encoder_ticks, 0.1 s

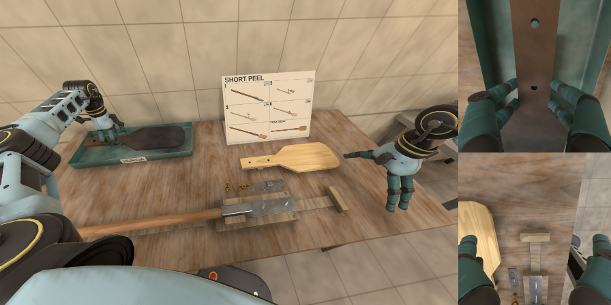R joints 114 61 -114 100 -80 85 11, 481 -304 960, 0 0 -100, -91 -42 0, 112, tips 19 -87 118, 19 88 118, -19 88 118, -19 -88 118. L joints 71 71 -68 47 -98 88 2, 450 638 888, 0 0 -100, 90 45 0, 44, tips 19 29 130, 19 -31 131, -19 -31 131, -19 29 131. Torso joints 661. Base. Head 17 49. Camera 128 24 1358, 63 19 -75, 30 -96 0
3340,2743,755,3190,1141,3016,2178,112,19,-87,118,19,88,118,-19,88,118,-19,-88,118,2851,2850,1279,2586,936,3055,2071,44,19,29,130,19,-31,131,-19,-31,131,-19,29,131,661,0,0,2048,2244,2603

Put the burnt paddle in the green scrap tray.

3340,2744,755,3191,1141,3016,2178,112,19,-88,117,19,88,117,-19,88,118,-19,-88,117,2810,2836,1275,2566,956,3010,2064,29,19,11,125,19,-2,122,-19,-3,122,-19,1,121,661,0,0,2048,2244,2603
